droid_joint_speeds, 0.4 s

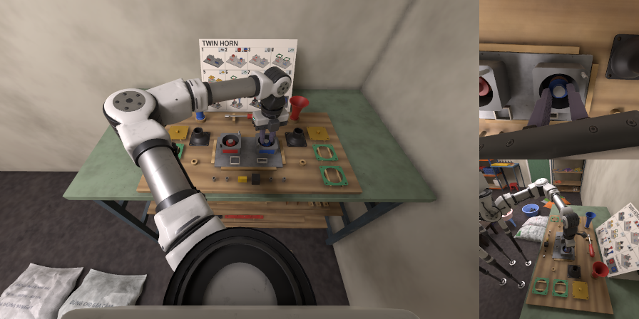R joints -41 101 93 105 80 84 102, 721 -101 932, 0 0 -100, 25 -97 0, 26. Torso joints 639. Base. Head 0 52. Camera 245 0 1423, 61 0 -79, 0 -100 0

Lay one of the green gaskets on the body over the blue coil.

[0.27, 0.11, -0.13, -0.11, -0.14, 0.12, -0.05, 0.40, -0.001, 0.000, 0.000, 0.000, 0.00, 0.00]
